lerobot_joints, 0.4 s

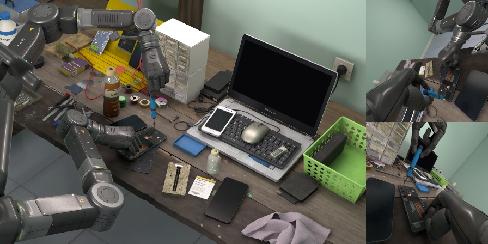R joints 84 -20 -91 88 8 -105 96, 472 230 17, 42 7 -91, 91 -2 42, 0, tips 21 44 80, 17 47 124, 6 43 74, -10 40 66, -22 38 60. L joints -48 116 67 78 140 -78 -78, 541 347 144, 11 -9 -99, -7 99 -10, 4, tips 15 -33 124, 16 -57 125, 7 -45 62, -10 -43 56, -22 -42 51. Torso joints 129. Camera 329 -1141 1264, 16 76 -63, 99 -15 7
{"right_j1.pos": 83.7, "right_j2.pos": -19.8, "right_j3.pos": -90.6, "right_j4.pos": 87.9, "right_j5.pos": 7.7, "right_j6.pos": -104.8, "right_j7.pos": 96.4, "right_grip.pos": 0, "right_thumb_x.pos": 21.3, "right_thumb_y.pos": 43.9, "right_thumb_z.pos": 80.3, "right_index_x.pos": 17.4, "right_index_y.pos": 46.6, "right_index_z.pos": 124.1, "right_middle_x.pos": 5.9, "right_middle_y.pos": 43.5, "right_middle_z.pos": 74.2, "right_ring_x.pos": -9.8, "right_ring_y.pos": 39.8, "right_ring_z.pos": 66.3, "right_little_x.pos": -22.5, "right_little_y.pos": 38.4, "right_little_z.pos": 60.2, "left_j1.pos": -47.6, "left_j2.pos": 115.7, "left_j3.pos": 66.9, "left_j4.pos": 78.4, "left_j5.pos": 140.5, "left_j6.pos": -77.7, "left_j7.pos": -78.1, "left_grip.pos": 4, "left_thumb_x.pos": 15.5, "left_thumb_y.pos": -32.6, "left_thumb_z.pos": 124.2, "left_index_x.pos": 16.0, "left_index_y.pos": -57.0, "left_index_z.pos": 124.9, "left_middle_x.pos": 6.5, "left_middle_y.pos": -45.4, "left_middle_z.pos": 62.4, "left_ring_x.pos": -10.4, "left_ring_y.pos": -43.3, "left_ring_z.pos": 55.7, "left_little_x.pos": -22.1, "left_little_y.pos": -42.1, "left_little_z.pos": 50.8, "t1.pos": 129.3}

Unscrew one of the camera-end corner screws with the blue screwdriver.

{"right_j1.pos": 83.5, "right_j2.pos": -19.8, "right_j3.pos": -90.7, "right_j4.pos": 87.7, "right_j5.pos": 7.7, "right_j6.pos": -104.7, "right_j7.pos": 96.4, "right_grip.pos": 0, "right_thumb_x.pos": 21.0, "right_thumb_y.pos": 44.1, "right_thumb_z.pos": 80.0, "right_index_x.pos": 17.1, "right_index_y.pos": 47.3, "right_index_z.pos": 124.7, "right_middle_x.pos": 6.3, "right_middle_y.pos": 43.5, "right_middle_z.pos": 74.0, "right_ring_x.pos": -9.8, "right_ring_y.pos": 39.8, "right_ring_z.pos": 66.2, "right_little_x.pos": -22.4, "right_little_y.pos": 38.4, "right_little_z.pos": 60.7, "left_j1.pos": -48.5, "left_j2.pos": 118.7, "left_j3.pos": 68.1, "left_j4.pos": 77.3, "left_j5.pos": 136.5, "left_j6.pos": -80.9, "left_j7.pos": -73.7, "left_grip.pos": 0, "left_thumb_x.pos": 17.3, "left_thumb_y.pos": -46.4, "left_thumb_z.pos": 119.5, "left_index_x.pos": 18.0, "left_index_y.pos": -44.7, "left_index_z.pos": 120.0, "left_middle_x.pos": 6.5, "left_middle_y.pos": -44.6, "left_middle_z.pos": 63.2, "left_ring_x.pos": -10.6, "left_ring_y.pos": -43.6, "left_ring_z.pos": 55.4, "left_little_x.pos": -21.7, "left_little_y.pos": -42.1, "left_little_z.pos": 50.7, "t1.pos": 130.1}
